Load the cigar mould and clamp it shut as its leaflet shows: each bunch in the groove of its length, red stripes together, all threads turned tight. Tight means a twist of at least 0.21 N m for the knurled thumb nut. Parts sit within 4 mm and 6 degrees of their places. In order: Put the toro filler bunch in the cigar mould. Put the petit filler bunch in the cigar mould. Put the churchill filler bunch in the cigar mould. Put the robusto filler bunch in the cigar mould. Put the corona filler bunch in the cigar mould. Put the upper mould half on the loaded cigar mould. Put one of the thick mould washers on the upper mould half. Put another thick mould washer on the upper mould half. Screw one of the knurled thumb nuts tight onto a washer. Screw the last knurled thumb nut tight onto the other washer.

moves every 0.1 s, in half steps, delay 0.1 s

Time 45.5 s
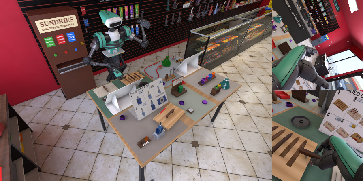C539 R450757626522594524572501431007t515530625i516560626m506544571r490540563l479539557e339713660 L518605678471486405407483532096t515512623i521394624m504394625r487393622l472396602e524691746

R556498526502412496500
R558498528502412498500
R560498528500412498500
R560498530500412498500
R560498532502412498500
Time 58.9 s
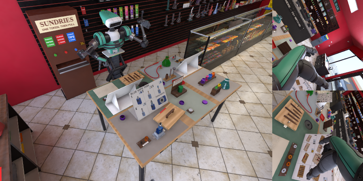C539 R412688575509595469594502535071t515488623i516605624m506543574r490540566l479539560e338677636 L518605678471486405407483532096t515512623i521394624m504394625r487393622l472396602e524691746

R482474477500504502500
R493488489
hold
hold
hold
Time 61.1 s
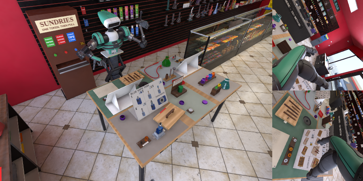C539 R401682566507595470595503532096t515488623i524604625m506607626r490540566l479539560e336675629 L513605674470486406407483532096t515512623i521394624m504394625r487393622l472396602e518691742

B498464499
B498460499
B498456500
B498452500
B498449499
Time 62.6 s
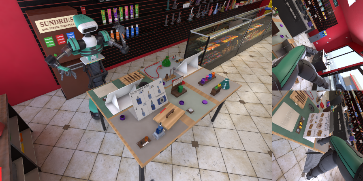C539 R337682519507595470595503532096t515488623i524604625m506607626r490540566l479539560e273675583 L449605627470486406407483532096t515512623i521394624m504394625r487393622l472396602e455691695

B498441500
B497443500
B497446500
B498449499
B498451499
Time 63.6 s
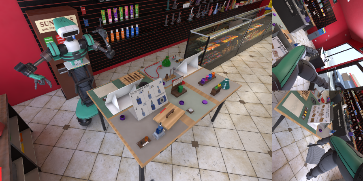C539 R294682488507595470595503531096t515488623i524604625m506607626r490540566l479539560e230675553 L407605596470486406407483532096t515512623i521394624m504394625r487393622l472396602e413691664

B499476500
B499481500
B499486500
B500491500
hold
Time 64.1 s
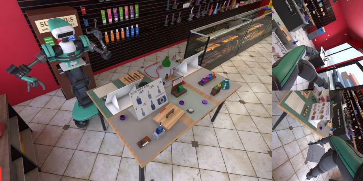C539 R285682482507595470595503531096t515488623i524604625m506607626r490540566l479539560e221675546 L397605589470486406407483532096t515512623i521394624m504394625r487393622l472396602e403691657

B500497503
B500495509
B500491517
B500487524
B500482531
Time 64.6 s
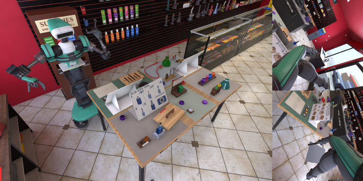C539 R287682480507595470594503533096t515488623i524604625m506607626r490540566l479539560e221675543 L397605591472486405406483530096t515512623i521394624m504394625r487393622l472396602e401691658

B501478538
B501475545
B501471551
B502468557
B502464562
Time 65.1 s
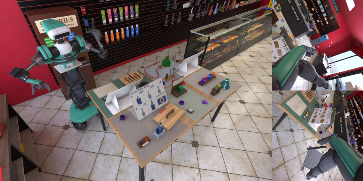C539 R302682473512595471589503546096t515488623i524604625m506607626r490540566l479539560e228675526 L395605598486486402403483517096t515512623i521394624m504394625r487393622l472396602e390691665

B502462567
B503459572
B504457576
B503454580
B503452583
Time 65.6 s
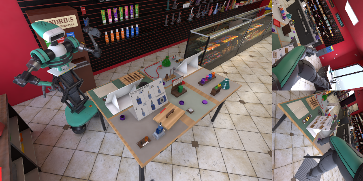C539 R330682466518595475575503566096t515488623i524604625m506607626r490540566l479539560e245675500 L390605610510486401402483493096t515512623i521394624m504394625r487393622l472396602e369691674

B504451586
B504450588
B504449589
B504449590
B505449590
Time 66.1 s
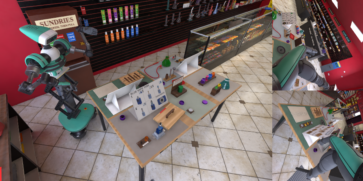C539 R366682468525595482551503586096t515488623i524604625m506607626r490540566l479539560e276675474 L380605623539486409409483463096t515512623i521394624m504394625r487393622l472396602e340691678

B504449589
B504449588
B504451587
B504452585
B503453582
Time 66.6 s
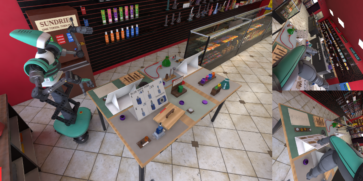C539 R401682480530595490522503598096t515488623i524604625m506607626r490540566l479539560e314675458 L366605632565486426424483437096t515512623i521394624m504394625r487393622l472396602e312691672

B503455579
B503457575
B503460571
B502462566
B502465560
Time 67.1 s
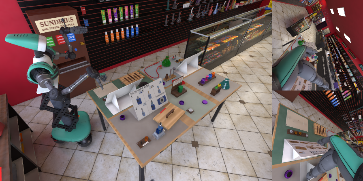C539 R428682500531595499494503600096t515488623i524604625m506607626r490540566l479539560e349675455 L353605637583486446445483418096t515512623i521394624m504394625r487393622l472396602e289691660

B501468555
B501472549
B501476543
B501480535
B501484529
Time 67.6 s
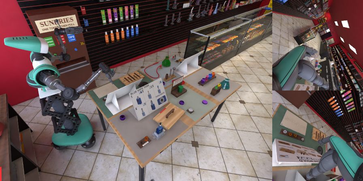C539 R442682518531595505475503597096t515488623i524604625m506607626r490540566l479539560e374675458 L343605637592486463461483409096t515512623i521394624m504394625r487393622l472396602e275691648

B500488522
B500491515
B500495507
hold
hold
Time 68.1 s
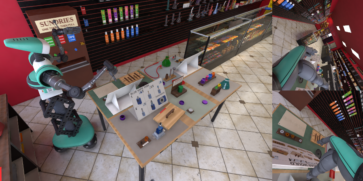C539 R447682525530595507469503595096t515488623i524604625m506607626r490540566l479539560e383675461 L339605637594486470468483407096t515512623i521394624m504394625r487393622l472396602e271691643

hold
hold
hold
hold
B500499500
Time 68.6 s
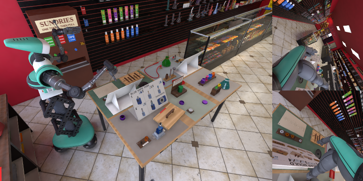C539 R447682525530595507469503595096t515488623i524604625m506607626r490540566l479539560e383675461 L339605638594486470468483407096t515512623i521394624m504394625r487393622l472396602e271691643

B500497500
B500494500
B500490500
B500487500
B499484500
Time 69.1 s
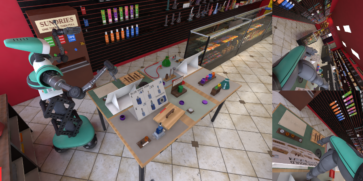C539 R448682524530595507469503595096t515488623i524604625m506607626r490540566l479539560e384675459 L340605636594486470468483407096t515512623i521394624m504394625r487393622l472396602e273691641

B499481500
B499477500
B500474500
B500472500
B500469500
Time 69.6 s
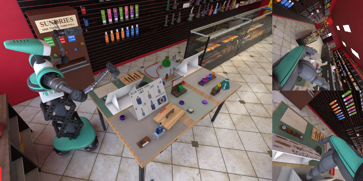C539 R454682515530595507469503595096t515488623i524604625m506607626r490540566l479539560e390675450 L346605628594486470468483407096t515512623i521394624m504394625r487393622l472396602e279691633

B499466500
B499463500
B499460500
B499458500
B499456500
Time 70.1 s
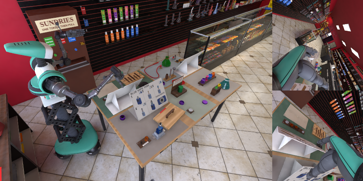C539 R464682503530595507469503595096t515488623i524604625m506607626r490540566l479539560e401675436 L356605615594486470468483407096t515512623i521394624m504394625r487393622l472396602e290691619

B499453499
B499450500
B498449500
B498447500
B499445499
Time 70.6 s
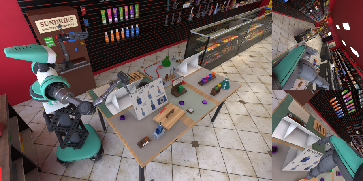C539 R480682482530595507469503595096t515488623i524604625m506607626r490540566l479539560e416675417 L372605594594486470468483407096t515512623i521394624m504394625r487393622l472396602e304691600

B499444500
B499442500
B499440500
B499439500
B498439500
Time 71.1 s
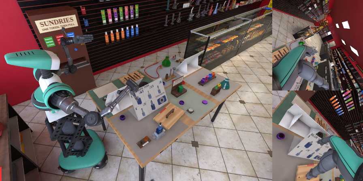C539 R495682461530595507469503595096t515488623i524604625m506607626r490540566l479539560e433675394 L388605573594486470468483407096t515512623i521394624m504394625r487393622l472396602e322691576

B498437499
B498436499
B499436500
B499436500
B499435500
